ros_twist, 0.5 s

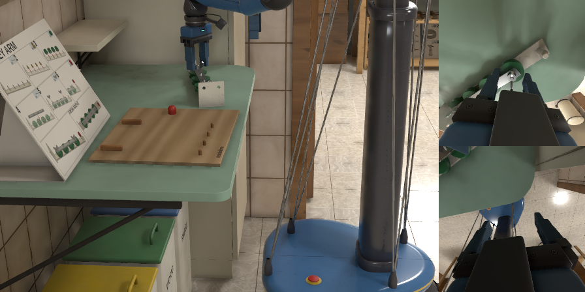R 271 -177 130, 0 0 -100, -4 -100 0, 94. L 446 -88 49, 0 0 -100, -55 -84 0, 52. Base. Camera 176 1997 597, 9 -93 -36, -100 -9 -2

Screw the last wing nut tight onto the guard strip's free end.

right_twist: {linear: {x: 0.000, y: 0.000, z: 0.000}, angular: {x: 0.00, y: 0.00, z: 0.00}}
right_gripper: {position: 0.094}
left_twist: {linear: {x: 0.000, y: 0.000, z: -0.001}, angular: {x: 0.00, y: 0.00, z: 0.93}}
left_gripper: {position: 0.012}
cmd_vel: {linear: {x: 0.000, y: 0.000}, angular: {z: 0.000}}
